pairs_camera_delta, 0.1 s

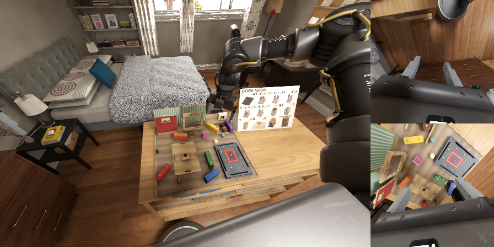R 164 -38 629, 0 69 72, 82 41 -39, 110. L -445 45 312, 0 69 73, -18 71 -68, 59. Base. Head -15 47. Camera 720, 0 -69 -73

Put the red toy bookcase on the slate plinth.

R: position x=-5 y=+5 z=+0 grip=-4 | L: position x=+0 y=+0 z=+0 | base forward=+0 left=+0 turn_left=+0.0
